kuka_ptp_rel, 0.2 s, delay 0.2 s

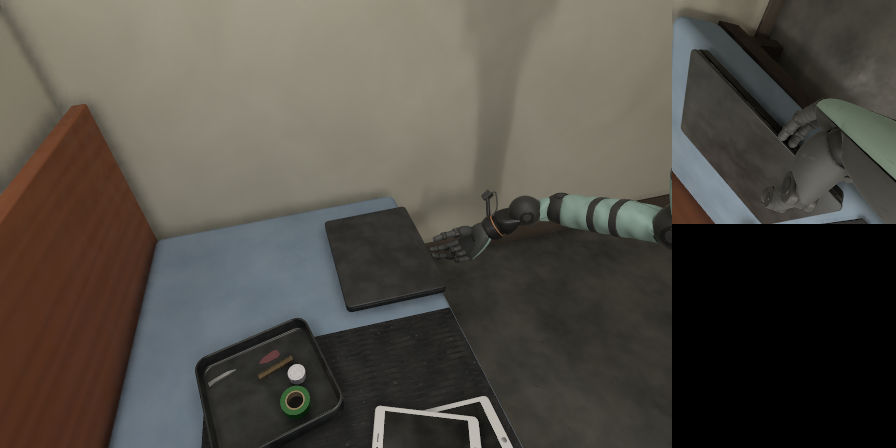R joints 33 -17 92 -46 -29 144, 395 2 58, 84 55 -6, 11 -28 -95, 62, tips 15 8 125, 24 85 126, 5 86 125, -11 40 66, -27 38 60. Torso joints 15. Base. Camera 246 802 828, 38 -66 -65, -90 -42 -9

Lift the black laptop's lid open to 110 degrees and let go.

PTP_REL {A1 -0.41, A2 0.01, A3 -0.02, A4 0.51, A5 0.01, A6 -0.16}
GRIP(61.9)
